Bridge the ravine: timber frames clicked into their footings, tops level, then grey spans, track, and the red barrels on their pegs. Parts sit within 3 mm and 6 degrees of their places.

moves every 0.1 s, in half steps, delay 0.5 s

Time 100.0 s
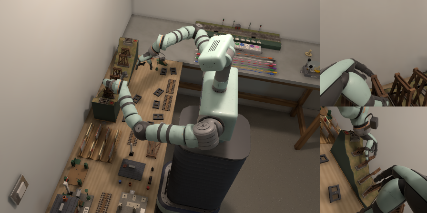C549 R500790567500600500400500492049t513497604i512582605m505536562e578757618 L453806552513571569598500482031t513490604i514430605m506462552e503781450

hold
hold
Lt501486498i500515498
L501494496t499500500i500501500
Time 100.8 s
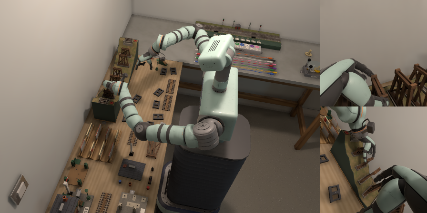C549 R500790567500600500400500492049t513497604i512582605m505536562e578757618 L454809552513571569598500482031t513490604i514430605m506462552e504783450

L503466497t500510500i500491500m500501504
L503444497t500511500i500489500m500501505e488470498
L503436497t500508500i500493500m500500505
L503440499i500499500m500500505
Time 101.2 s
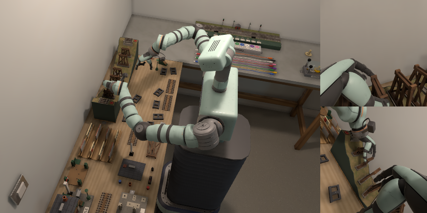C549 R500790567500600500400500492049t513497604i512582605m505536562e578757618 L454809552513571569598500482035t513493604i513428605m506462552e504782450

L501462498i500502500m500500504
Lm500501504
hold
hold
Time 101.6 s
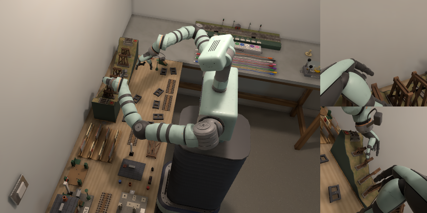C549 R500790567500600500400500492049t513497604i512582605m505536562e578757618 L454800552513571569598500482049t513502605i513417606m506463556e502779450

L503496497 B500502500
B499509500
B497518500
B496527500
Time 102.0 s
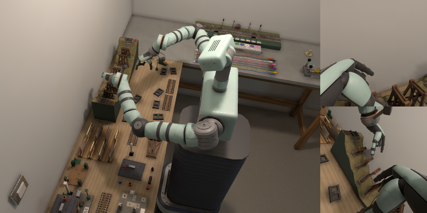C549 R500790567500600500400500492049t513497604i512582605m505536562e578757618 L454794552513571569598500482050t513504604i513419606m506463561e501775450

B495536500
B494545500
B493551499
B492557499
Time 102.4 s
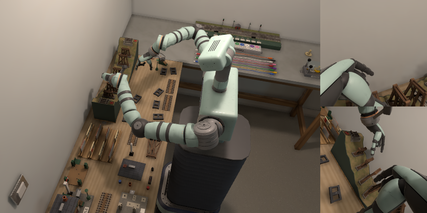C549 R500790565500600500400500492049t513497604i512582605m505536562e578757616 L453795551513571569598500482050t513504604i513418606m505464562e501775448

B491561500
B490565500
B490567499
B491567499
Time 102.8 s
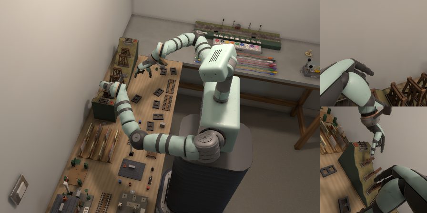C549 R499790547500600500400500492049t513497604i512582605m505536562e577757601 L453794532513571569598500482050t513504604i513418606m505464562e500775432

B491566500
B491565500
B491561500
B492556499
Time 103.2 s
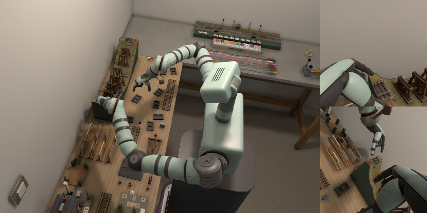C549 R498790520500600500400500492049t513497604i512582605m505536562e576757574 L452794505513571569598500482050t513504604i513418606m505464562e499775406

L504496499499498502500 B493550499
B494543500
L501500503500500500500 B495535500
B496526500
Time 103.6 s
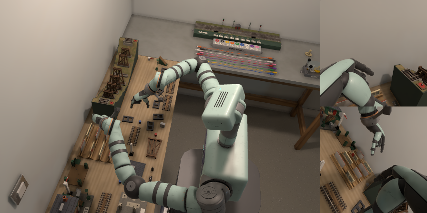C549 R497790490500600500400500492049t513497604i512582605m505536562e575757544 L450794476513571569598500482050t513504604i513418606m505464562e498775377

L503498505 B497517500
B499508500
hold
hold
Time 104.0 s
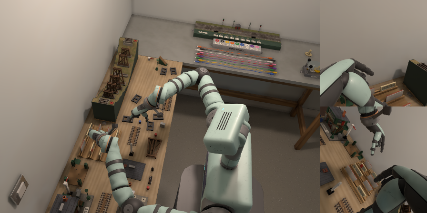C549 R496789469500600501400500493049t513497604i512582605m505536562e574757522 L450794454512571570598500483050t513504604i513418606m505464562e497775354

hold
hold
hold
hold
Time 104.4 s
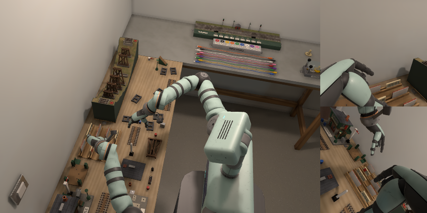C549 R496789462500600501400500493049t513497604i512582605m505536562e574757513 L449794448512571570598500482050t513504604i513418606m505464562e496775346

hold
hold
R503480499
R501458498502500501500
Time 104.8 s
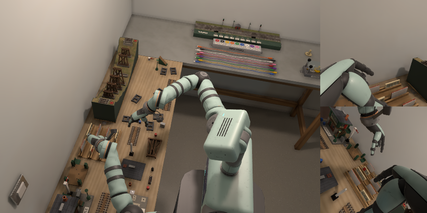C549 R496790464500600500400500493049t513497604i512582605m505536562e574757514 L449794449512571569598500482050t513504604i513418606m505464562e496775346

R496430494506502500500
R492414493513506498500 L502496494
R484424490526510498500
R479450488537514498500
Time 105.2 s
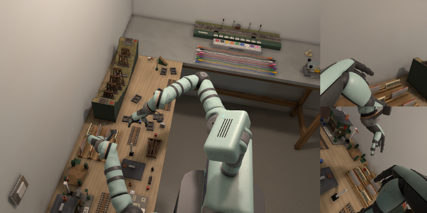C549 R496789463500600500400500493049t513497604i512582605m505536562e574757514 L449794449512571569598500482050t513504604i513418606m505464562e496775346

R484500484545518498500
R496550482549518498500
R513586479543514498500
R528604480534512499500
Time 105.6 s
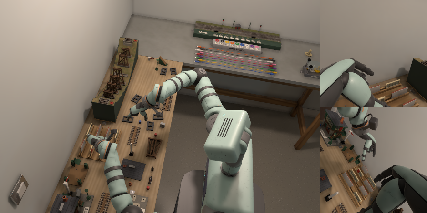C549 R494775463501600508400501496049t513497604i512582605m505536562e569750513 L449794449512571569598500482050t513504604i513418606m505464562e496775346

R539610479525510500500e456548474
R543608479519508500500e463558477
R547606480513504500500e472554478
R549606479509504499500e472546476
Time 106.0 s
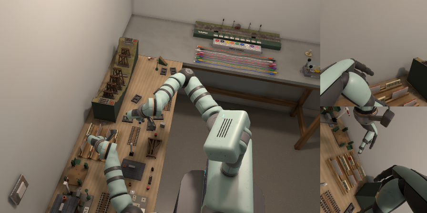C549 R492779461506592540400503509049t513497604i512582605m505536562e552745506 L449794449512571569598500482050t513504604i513418606m505464562e496775346

R553606480507504498500e473548474
R553602482504502499500e477546473
R545592486e483544475
R535576489
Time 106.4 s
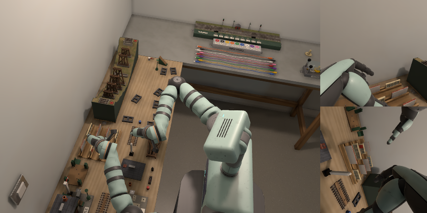C549 R500803458509583555401500516049t513497604i512582605m505536562e543754500 L449794449512571569598500482050t513504604i513418606m505464562e496775346

R522554493
R512532496500500500500
R506514496
hold
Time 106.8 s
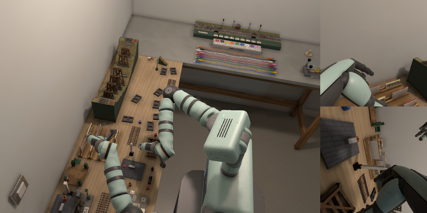C549 R510826454510580559402500517049t513497604i512582605m505536562e537764495 L449794449512571569598500482050t513504604i513418606m505464562e496775346

hold
hold
R505504497t500503500i500498500
R508514496500502500500t500505500i500495500
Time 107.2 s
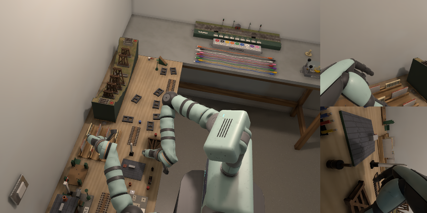C549 R514838454510580559402500517049t513497604i512582605m505536562e537773492 L449794449512571569598500482050t513504604i513418606m505464562e496775346

R506522496t500505500
R503524497t500505500i500496500
R503518497t500505500i500496500
R503510497i500496500
Rt500504500i500496500
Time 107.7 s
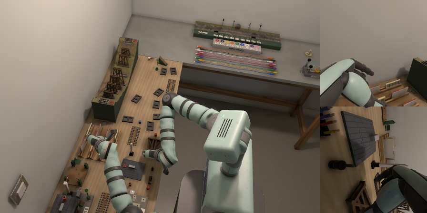C549 R514838453510580559402500517048t513498604i512581605m505536562e537774492 L449794449512571569598500482050t513504604i513418606m505464562e496775346

R501498498t500503500i500496500
Rt500503500i500496500
Rt500499500i501500500
Rt501509500i501491500m500500499
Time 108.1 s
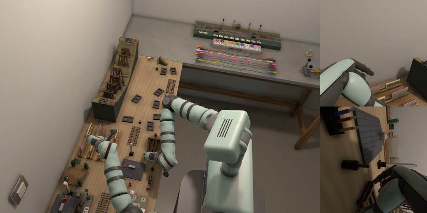C549 R515844453511580559402500518039t513504605i512575605m505536562e537777491 L449794449512571569598500482050t513504604i513418606m505464562e496775346

Rt502520498i502481498m500500498
Rt502528495i502473495m500500497
R503498497m500500497
R503496499t502528494i503471493m500500497
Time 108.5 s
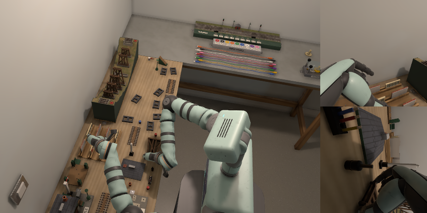C549 R515845453511580559402500518034t512507604i512571605m505536562e537778491 L449794449512571569598500482050t513504604i513418606m505464562e496775346

R497482503496500501500m500500497
R489464509491500501500
R482444517484500503500m500500497
R473428525477500505500
R467418529473500506500
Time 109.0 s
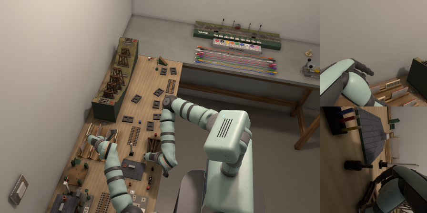C549 R515845453511580559402500518031t512509605i512570605m505536559e537778491 L449794449512571569598500482050t513504604i513418606m505464562e496775346

R466414531470500507500m500501498
R464416532468500506500
R463422534468500506500
R463436534468500506500
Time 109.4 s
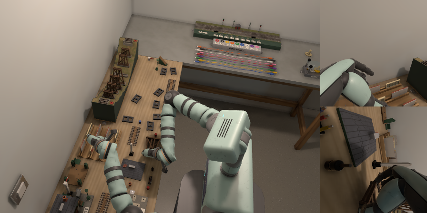C549 R512838455510584553402500518031t512509605i513569605m506536556e540771496 L449794449512571569598500482050t513504604i513418606m505464562e496775346

R464456532468502506500
R473492523477500505500
R485522512486500504500
R497522503
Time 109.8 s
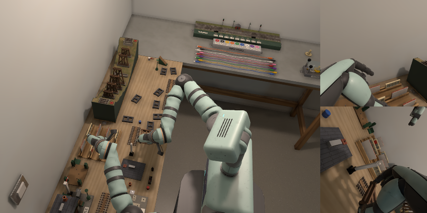C549 R504821462507594533402500518031t512509605i513569605m506537553e554753507 L449794449512571569598500482050t513504604i513418606m505464562e496775346

R501506498
hold
hold
hold
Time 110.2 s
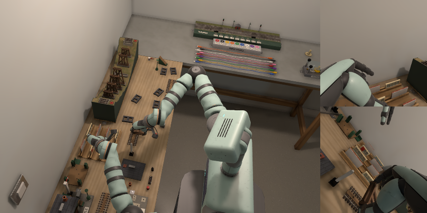C549 R496813468503599512402500518031t512509605i513569605m506537553e566745511 L449794449512571569598500482050t513504604i513418606m505464562e496775346

hold
B500498500
B501492500
B503482500
Rt503528494 B504473501
